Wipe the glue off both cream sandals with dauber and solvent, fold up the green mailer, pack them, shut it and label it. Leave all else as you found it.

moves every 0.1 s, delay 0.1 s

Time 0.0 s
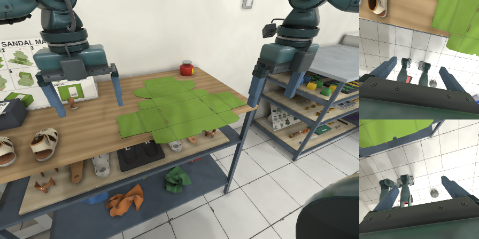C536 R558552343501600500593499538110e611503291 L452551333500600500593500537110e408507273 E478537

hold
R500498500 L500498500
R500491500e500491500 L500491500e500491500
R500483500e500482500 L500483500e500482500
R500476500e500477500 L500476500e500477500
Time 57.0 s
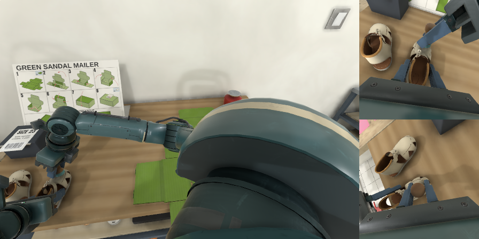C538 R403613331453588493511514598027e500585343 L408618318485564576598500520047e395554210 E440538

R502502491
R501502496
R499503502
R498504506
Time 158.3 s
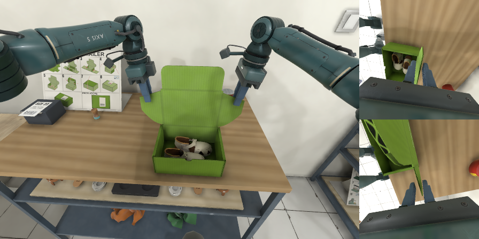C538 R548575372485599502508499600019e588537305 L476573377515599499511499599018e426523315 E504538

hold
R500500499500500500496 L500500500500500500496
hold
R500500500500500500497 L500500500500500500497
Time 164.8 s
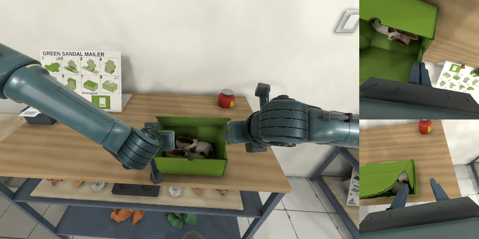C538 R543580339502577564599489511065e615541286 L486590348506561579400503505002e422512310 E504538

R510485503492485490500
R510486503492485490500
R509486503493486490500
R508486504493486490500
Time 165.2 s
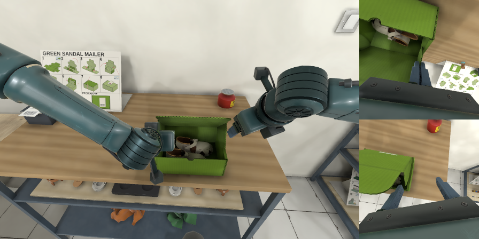C538 R548574340501584555591477534085e617536284 L486590348506561579400503505002e422512310 E504538

R507486505492485490500
R505488506492484491500
R502488507491484493500
R500489508490484494500
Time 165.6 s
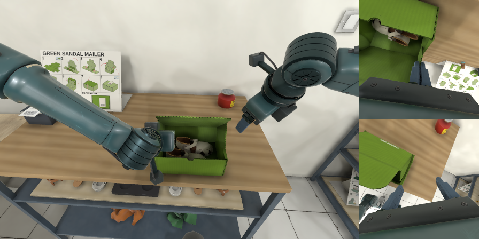C538 R550568342501589545577471556085e615532285 L486590348506561579400503505002e422512310 E504538

R498490510490484495500
R497491510491484496500e487489510
R496490510491484496500e486490511
R496490511490484495500e483491513
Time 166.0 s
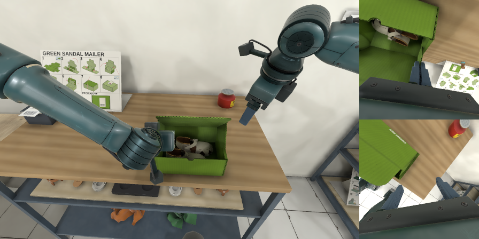C538 R549564347499595531560476577085e610528290 L486589348506561579400503505002e422511310 E504538

R497491511490484495500
R493491511491484495500
R486492510491484496500
R473495509492485497500
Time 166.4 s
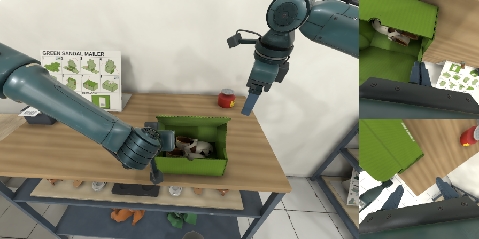C538 R547560351500599517538485591085e600525296 L486589348506561579400503505002e422511310 E504538

R457499506493486498500
R447502504494487499500
R445503504494488500500
R447504503495489500500e451496514
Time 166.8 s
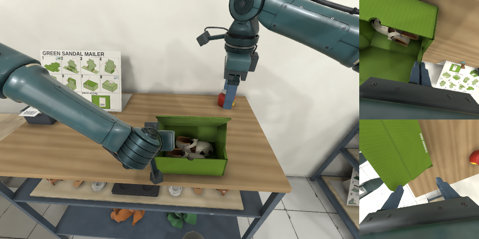C538 R528559354500600506518494598085e581524305 L486589348506561579400503505002e422511310 E504538

R450506500496490500500
R456507496497494500500
R462510493
R473509493
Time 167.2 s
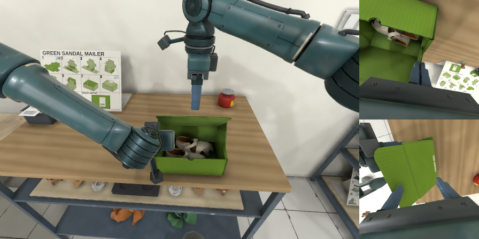C538 R508562353500600499506501600085e564524309 L486589348506561579400503505002e422511310 E504538

R488505496501500500500
hold
hold
hold
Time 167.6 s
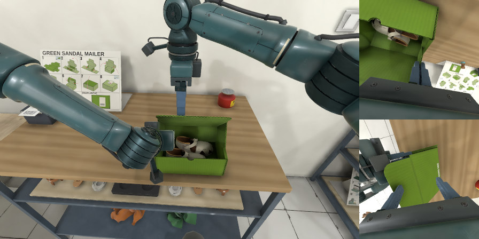C538 R503564351500600500506500600085e562524309 L486589348506561579400503505002e422511310 E504538

L500501500500500500520
hold
hold
hold
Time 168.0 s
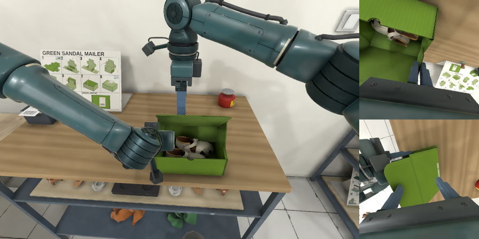C538 R503563351500600500506500600085e563524309 L486589348506561579400502505015e422511310 E504538

hold
hold
L499494493496500500500
L499484480489500500500
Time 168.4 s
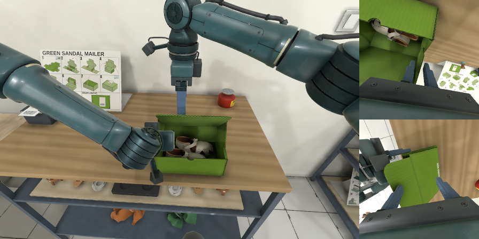C538 R503563351500600500506500600085e563524309 L486589348506561579400503505022e421510309 E504538

L492483477487502501500
L480492487491505501500
L477502497494509502500e459508484
L485505500494514503500e461519487
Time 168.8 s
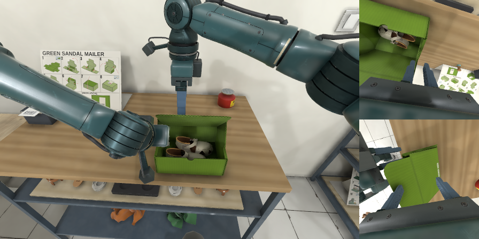C538 R503563352500600500506500600084e563524309 L480584341508572569401502510022e408507302 E504538

L493505500493516503500e467519488
L495505499493517503500e472518488
L495506499493517503500e477514488
L496506499494518503500
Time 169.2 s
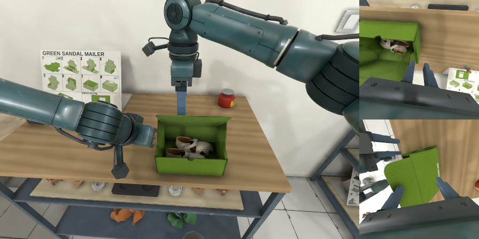C538 R503564351500600500506500600084e563524309 L477587341520579558406500533022e396515297 E504538

L496506498494518503500e487506490
L496506498493517504500e487510493
L497506499495517502478e489511494
L499506500498517498500e488510492
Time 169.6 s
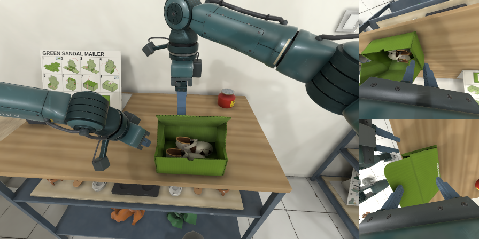C538 R503564351500600500506500600084e563524309 L475589340530585544417500556021e391519293 E504538

L500504500501516494500e486511489
L501504500504515491500e484516487
L501503501505514490500e482524486
L501503500505514489500
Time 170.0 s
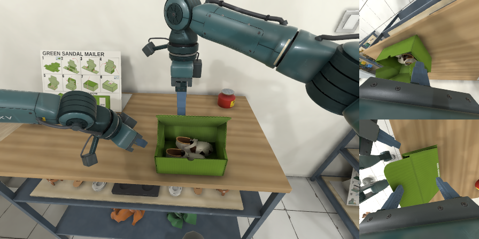C538 R503564351500600500506500600084e563524309 L476591341550579537435506575000e384526288 E504538

L502503500505515489500
L502503500505515489500
L502503500505515489500
L502503500505515489500
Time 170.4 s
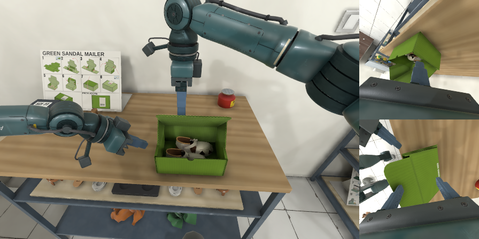C538 R503564351500600500506500600084e563524309 L476592341567568530451510587000e379534283 E504538

L502503499506515490500
L502503499506515490500
L502502499505515489500
L502502499505515488500
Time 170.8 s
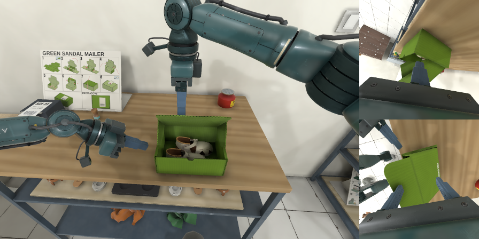C538 R503564351500600500506500600084e563524309 L477593341582555519472509596000e378545282 E504538

L503502498506515488500
L503502498506515489500
L504502498505514490500
L506504499504513490500
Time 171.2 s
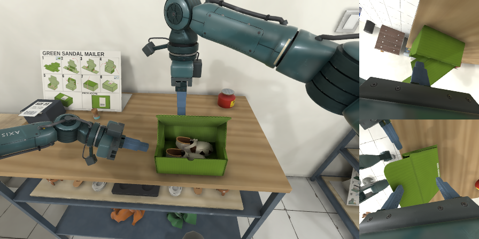C538 R503564351500600500506500600084e563524309 L478594340592539503495504600000e380553284 E504538

L513507499503510493500
L526512500502505497500
L529515501501501499500
L520517502
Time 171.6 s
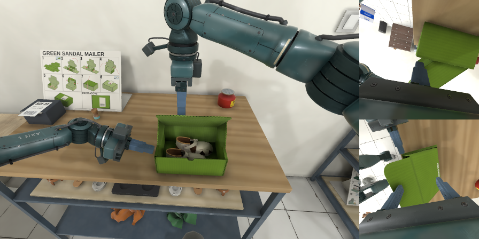C538 R503564351500600500506500600084e563524309 L486598340595531493507500600000e386560290 E504538

L509513502
L503509501
L500509500
hold
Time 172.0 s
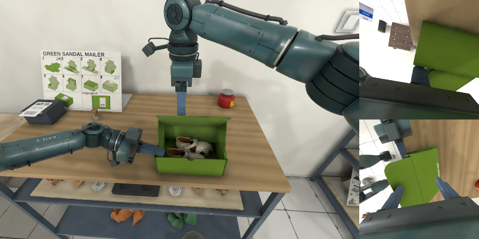C538 R503564352500600500506500600084e563524309 L490600341595530494507500600000e388562292 E504538

hold
R488509494
R478519488500499500500
R481528488
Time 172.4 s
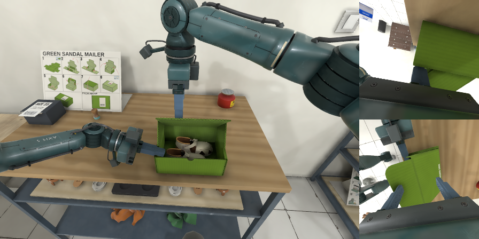C538 R498567349500600500506500600084e561526310 L490600341595530494507500600000e388562292 E504538

R492533492500500500491
R499536501e505516502 L499507500
R500536508502501500484e502513502
R500527512505500500500
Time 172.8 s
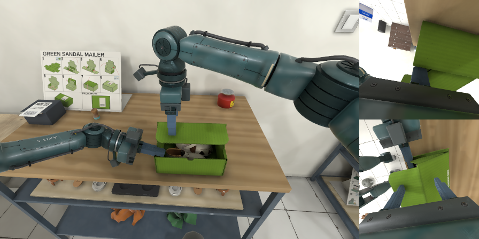C538 R496580347500600500505500600068e561532311 L490600341595530494506500600000e388562292 E504538

R501518513510500500482
R501511513514501500500
R501509511515501499500
R501507510515500499500
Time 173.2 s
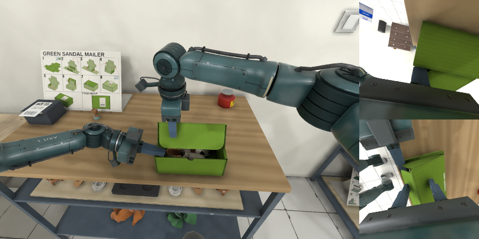C538 R496585351501599517505483598051e564533311 L490600341595530494507500600000e388562292 E504538

R501505509513500499500
R502504507508500499500
hold
R501501504
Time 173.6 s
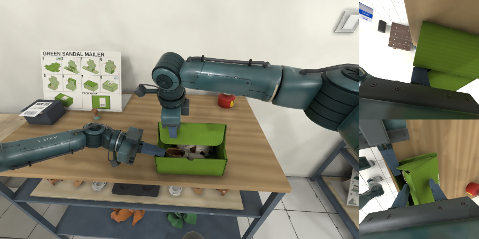C538 R496586352501596528504472596051e566533310 L490600341595530494507500600000e388562292 E504538

R501501504501501500500
hold
hold
R501502503501500500500 L485499499
R501502502502500500500 L472491498499500501530
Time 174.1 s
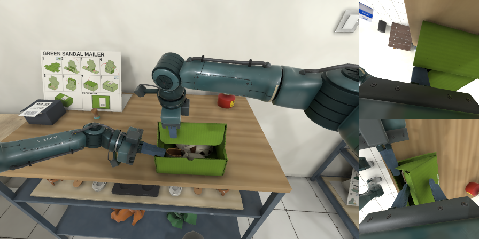C538 R496586352501596528505472596051e566533310 L490600341595530494507500600000e387561291 E504538

L460486497498499499500e480486480
R502503500503500499506 L456485498496497497500e479486476
R501509497509500499500 L457490501493493494500
R501516493515500498500 L461495502490490491500
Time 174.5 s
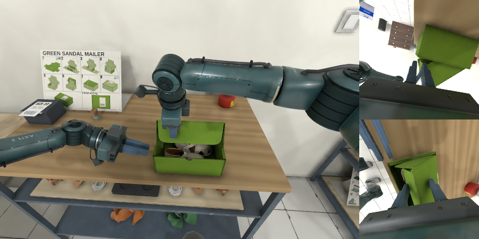C538 R497587352502595532505468594057e567533310 L473595340596528496503504600022e379557281 E504538

R500521491516500499497 L462497503488489490500
R500521490514500499508 L463497503488489490500
R500514492503500500500 L463498504488489490500
R500506494491500500500 L463499504488489489500
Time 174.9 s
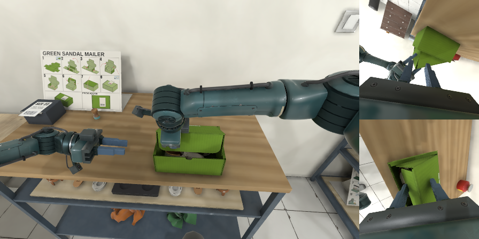C538 R496595348503586551504449586057e569535310 L457594341599514508489522597030e374556272 E504538

R500502495486500501500e499499500 L463499504488489489500
R500502494485500501523 L463498503488490490500
R500501494484500501500 L462498504488490490500
R499501492482500501500 L462498504488489490500
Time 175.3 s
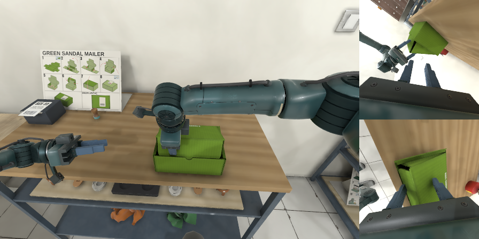C538 R496595346502594534505466594077e568536310 L441592343597501523479541589030e372555265 E504538

R499502492482500501500 L462499504488489490500
R499506492482500501500 L462499504488489490500
R500512493484500501500 L462499504488489489500
R500516494488500501500 L462499503488489489500
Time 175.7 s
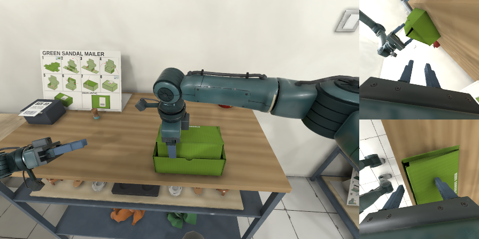C538 R496596343500600509506491599080e566539311 L424592345592493539473560575030e370553261 E504538

R500520496493500500500 L461500504488489490500
R500520498 L461500504488489490500
R500514499 L461500504488489490500
L461499504488488490500
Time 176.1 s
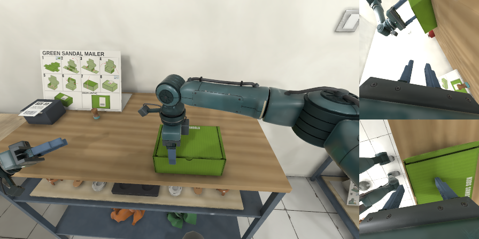C538 R496603342500600501506499600079e565544311 L407592346583488555473577558030e369551257 E504538

L461500504488488490500
L461501504488489490500
L460501504488489490500
L460501504488489490500
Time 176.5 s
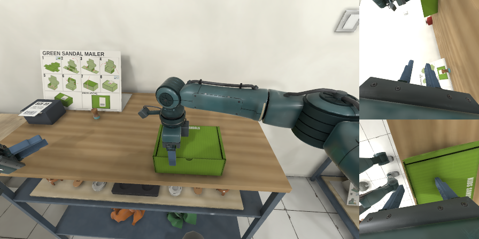C538 R496603342500600501506499600080e565544311 L390592348570488570477589538030e368549255 E504538

L460501503488489490500
L460501503488489490500
L461501503488489490500
L461501504488488490500
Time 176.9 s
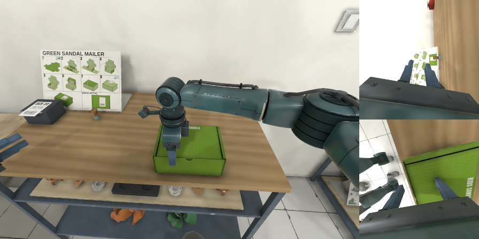C538 R496603342500600502506498600080e565544311 L373592349556492582487597518030e368547253 E504538

L460501503488488490500
L462502503489489490500
L476502502493493494500
L493501501498498498500
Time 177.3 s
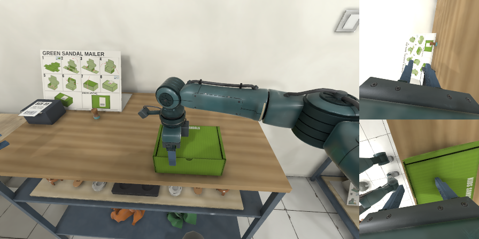C538 R496603342500600502506498600080e565544311 L357593351542499591500600501030e367546252 E504538

hold
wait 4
L500501501
hold
hold
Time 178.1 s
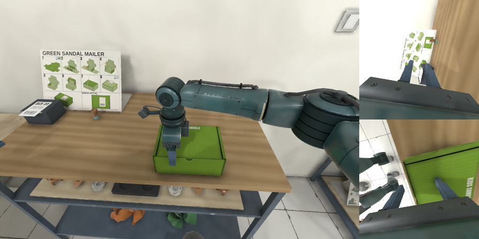C538 R496603342500600502506498600080e565544311 L356593351541500591500600500030e367546252 E504538

hold
R505485499498501500500
R511469499498503500500
R522469501499509500500
R531482501500515500500
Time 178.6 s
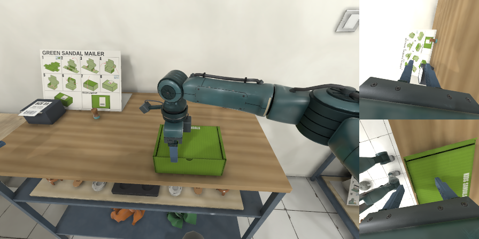C538 R499595341500600500509500600080e569539310 L356593351541500591500600500030e367546252 E504538

R538490502500518500500
R540492501500519500500e535493491
R540493501500519500500
R537493501499517500500
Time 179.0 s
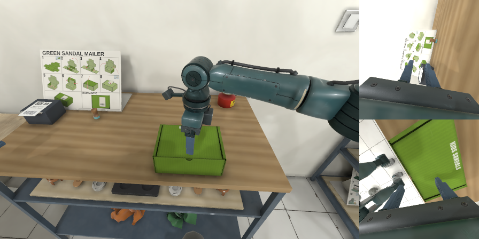C538 R516591342500600501535500593080e584537306 L356593351541500591500600500030e367546252 E504538

R523496500499510500500
R508499500
R501500500
R500500500500500500500
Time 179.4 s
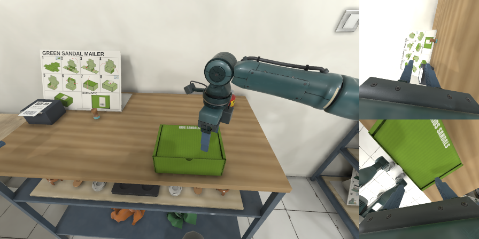C538 R524589342500600500547500588080e589537305 L356593351541500591500600500030e367546252 E504538

R500500500
hold
B500503499
B501507497
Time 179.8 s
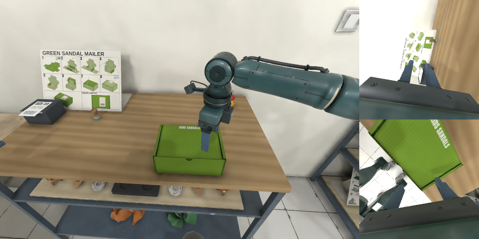C538 R524589342500600500547500588080e589537305 L356593351541500591500600500030e367546252 E504538

B502513494
B502518492
B502522490
B503526488
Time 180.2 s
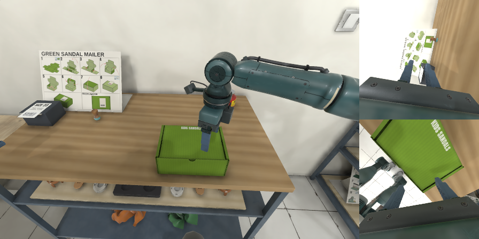C538 R524589342500600500547500588080e589537305 L356593351541500591500600500030e367546252 E504538

B503530487
B504533485
B504535484
B504536484
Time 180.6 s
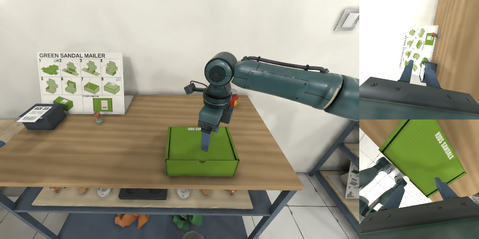C538 R524589342500600500547500588080e589537305 L356593351541500591500600500030e367546252 E504538

B504537484
B505537483
B505536483
B504535484
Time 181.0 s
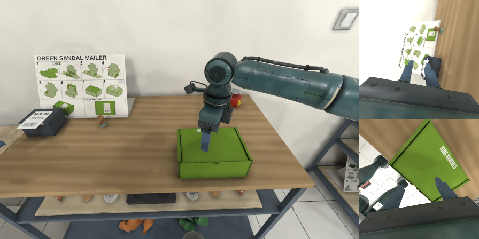C538 R524589342500600500547500588080e588537304 L356593351541500591500600500030e366546253 E504538

B503533485
B503530487
B503526489
B503522490
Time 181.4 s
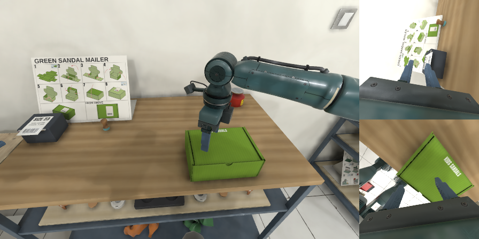C538 R524589342500600500547500588080e589537305 L356593351541500591500600500030e368546252 E504538

B502517492
B501512494
B500507497
hold
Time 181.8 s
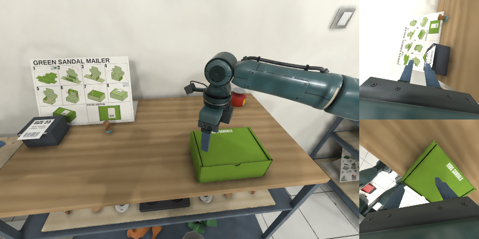C538 R524589342500600500547500588080e589537304 L356593351541500591500600500030e367546252 E504538

hold
hold
hold
hold
